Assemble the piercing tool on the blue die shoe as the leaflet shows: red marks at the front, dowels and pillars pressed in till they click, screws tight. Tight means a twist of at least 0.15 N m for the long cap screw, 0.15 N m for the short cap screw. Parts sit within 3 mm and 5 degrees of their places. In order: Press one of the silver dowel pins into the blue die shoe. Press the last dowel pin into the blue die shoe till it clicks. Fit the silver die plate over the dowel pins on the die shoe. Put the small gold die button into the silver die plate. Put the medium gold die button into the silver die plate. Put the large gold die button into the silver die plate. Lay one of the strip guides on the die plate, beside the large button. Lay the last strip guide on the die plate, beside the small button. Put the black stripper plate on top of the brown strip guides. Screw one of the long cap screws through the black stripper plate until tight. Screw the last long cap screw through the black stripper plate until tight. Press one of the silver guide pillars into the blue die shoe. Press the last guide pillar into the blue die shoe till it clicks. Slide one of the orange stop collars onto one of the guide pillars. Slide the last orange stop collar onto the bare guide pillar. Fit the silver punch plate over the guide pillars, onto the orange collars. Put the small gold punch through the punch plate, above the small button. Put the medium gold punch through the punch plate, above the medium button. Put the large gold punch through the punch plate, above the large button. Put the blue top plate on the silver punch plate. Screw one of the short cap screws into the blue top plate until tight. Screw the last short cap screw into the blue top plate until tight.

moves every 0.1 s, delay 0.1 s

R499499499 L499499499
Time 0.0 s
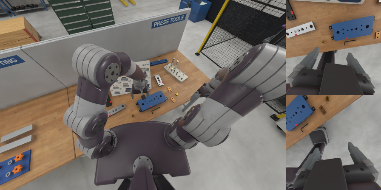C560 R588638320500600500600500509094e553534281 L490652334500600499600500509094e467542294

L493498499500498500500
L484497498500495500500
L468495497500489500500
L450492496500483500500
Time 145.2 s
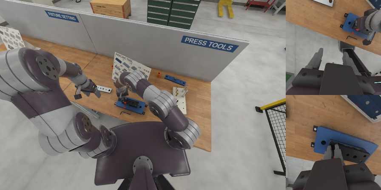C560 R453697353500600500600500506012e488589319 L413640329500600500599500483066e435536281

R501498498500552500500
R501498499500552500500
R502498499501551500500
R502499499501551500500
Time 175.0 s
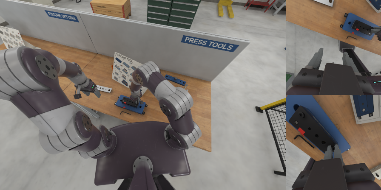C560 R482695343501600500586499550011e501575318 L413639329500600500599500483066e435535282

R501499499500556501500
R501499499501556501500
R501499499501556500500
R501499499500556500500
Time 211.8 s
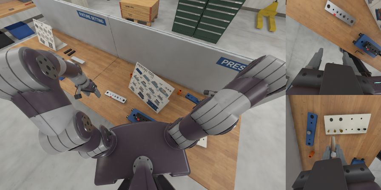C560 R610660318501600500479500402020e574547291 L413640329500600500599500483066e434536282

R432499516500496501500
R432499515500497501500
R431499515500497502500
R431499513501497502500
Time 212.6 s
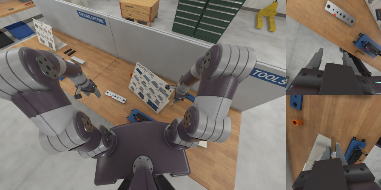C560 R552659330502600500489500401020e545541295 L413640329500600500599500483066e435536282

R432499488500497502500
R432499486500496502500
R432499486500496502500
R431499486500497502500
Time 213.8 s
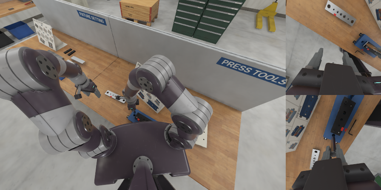C560 R477671317501600500503500400020e504552295 L413640329500600500599500483066e435536282

R501517499
R501507499
hold
hold
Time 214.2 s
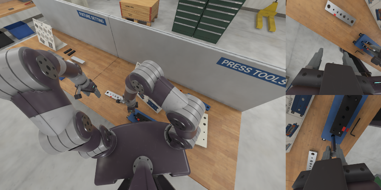C560 R476679317500600500505500400020e499558298 L413640329500600500599500483066e435536282

hold
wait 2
R503499499
hold
hold
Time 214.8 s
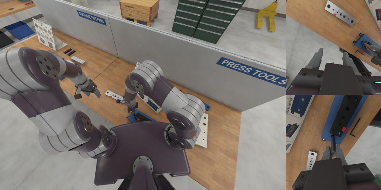C560 R476680317500600500505500400020e499558299 L413640329500600500599500483066e435536282

hold
R502504499
R503509499
R503511500
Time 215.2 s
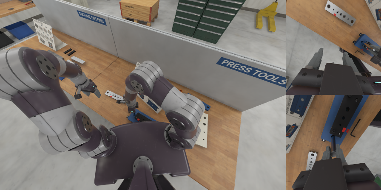C560 R476681317500600500505500400020e499559299 L413640329500600500599500483066e435536282

R502510500
R501513499
R501516499
R501515499
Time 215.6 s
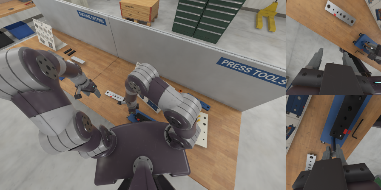C560 R477687317500600500505500400020e497563301 L413640329500600500599500483066e435536282

R501512499
R501509499500500500500
hold
hold
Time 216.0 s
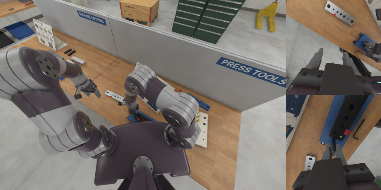C560 R476690317500600500505500400020e495566303 L413640329500600500599500483066e435536283

R502501499
R502497499
R502496499
hold
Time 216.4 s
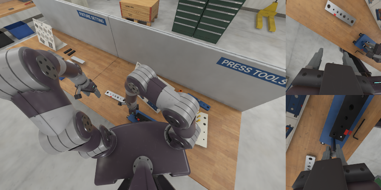C560 R477689317500600500505500400020e496566302 L413640329500600500599500483066e435536282

hold
R501497499500500500510
hold
hold
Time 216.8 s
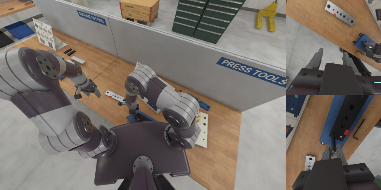C560 R477689317500600500505500400030e495566302 L413640329500600500599500483066e435536282

hold
R501498499
R501490499
R502481499501500500527
R505475501
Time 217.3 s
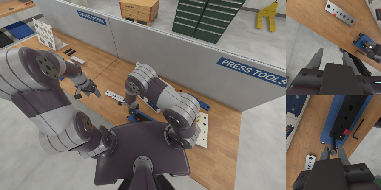C560 R477687317500600500505500400030e496564302 L413640329500600500599500483066e435536282

R511473504
R524471512502499500500
R537471520504498500500
R547469526505498499500
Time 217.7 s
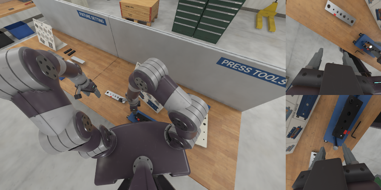C560 R482676320500600502506502400057e504555299 L413640329500600500599500483066e435536283

R551467529505498499500
R552466529505498499500
R553466529506498499500
R552466529506498498500
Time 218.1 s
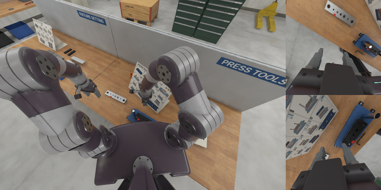C560 R501662332498600508509509401057e521544297 L413640329500600500599500483066e435536282

R552466529505498498500
R552467529505498498500
R554471530506498498500
R557476532505498497500
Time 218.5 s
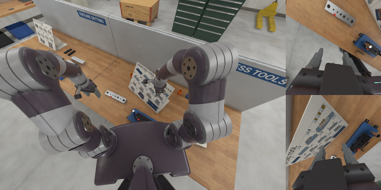C560 R523648344498599516512516402057e534538291 L413640329500600500599500483066e435536282

R558483532502498497500
R560491532501498496500
R561498532500498495500
R561501532500498495500
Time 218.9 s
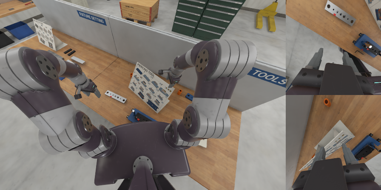C560 R547641358500598520516520403057e543538295 L413640329500600500599500483066e435536282

R561502532500498495500
R561503531500498495500
R560504531500498495500
R553511527500498496500
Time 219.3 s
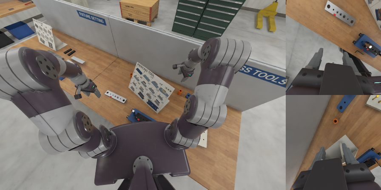C560 R572642372504598519520518404057e553545306 L413640329500600500599500483066e435536282

R543521521499498497500
R528536513495499499500
R514550505492499502500
R504560500491500503500
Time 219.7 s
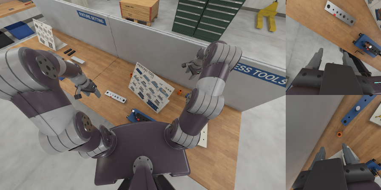C560 R590651381506599514523513404057e563557318 L413640329500600500599500483066e434536282

R498565496492500503500
R496564495494500502500
R495559495497500502500
R495547495499500501500
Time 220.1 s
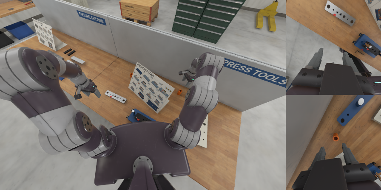C560 R591677380501600502523501403057e569575329 L413640329500600500599500483066e434535282

R496532496
R497518497500499500500
R499507499
hold
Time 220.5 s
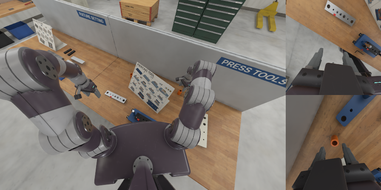C560 R589692379500600500523500403057e570586332 L413640329500600500599500483066e434535282

hold
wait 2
R499499499
R498499499
hold
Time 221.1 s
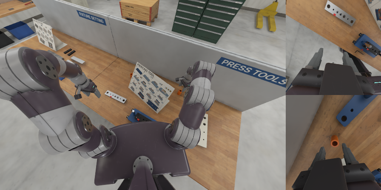C560 R589693379500600500524500403057e570586332 L413640329500600500599500483066e434535282

hold
hold
R500507497
R501515495
R501520495
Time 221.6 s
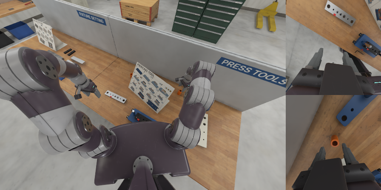C560 R589694378500600500524500403057e570587333 L413640329500600500599500483066e434536282

R501520497
R500517498
R500513498
R500507499
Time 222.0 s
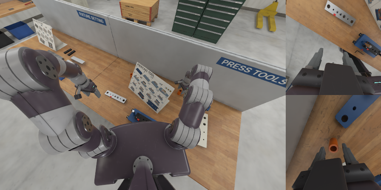C560 R590702377500600500524500403057e571593334 L413640329500600500599500483066e434535282

hold
R499499499
R499499499500501500460
R499499499500501500460
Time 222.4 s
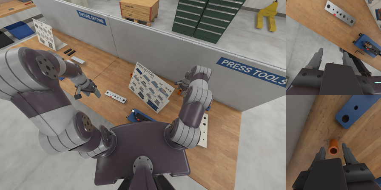C560 R590704377500600500524500403057e571595334 L413640329500600500599500483066e434536282

R499499499500500500461
hold
hold
hold
R500493498
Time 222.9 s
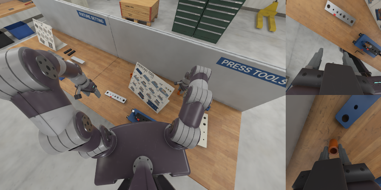C560 R590704377500600500523500403033e571595334 L413640329500600500599500483066e434536282

R500487498
R500489499
R500493500
hold
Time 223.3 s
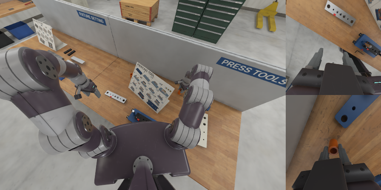C560 R590701377500600500523500403033e571592333 L413640329500600500599500483066e434535282

hold
R499499499
hold
hold
B500503495
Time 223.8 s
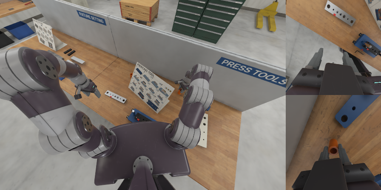C560 R590701377500600500523500403033e571592333 L413640329500600500599500483066e434535282

B500509487
B500516477
B500522468
B500528460
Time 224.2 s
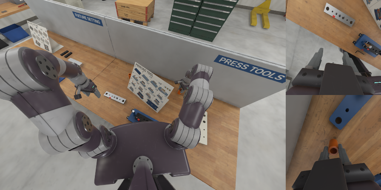C560 R589701377500600500523500403033e570592334 L413640329500600500599501483066e434536281

B500533452
B501538444
B501543437
B501547430
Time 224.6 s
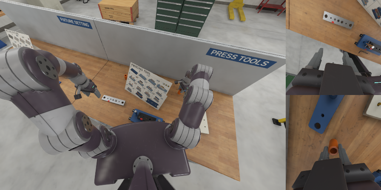C560 R589701377500600500523500403033e570592336 L413640329500600500599500483066e435536281

B502550426
B502553423
B502555420
B502556418
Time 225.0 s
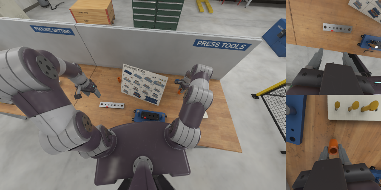C560 R589701377500600500523500403033e571592337 L413640329500600500599500483066e436536281

B502556418
B502555418
B503555419
B502553423
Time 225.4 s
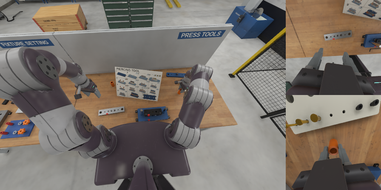C560 R590701378500600500523500403033e571592337 L413640329500600500599500483066e436536281

B502550427
B501546432
B501543437
B501538444
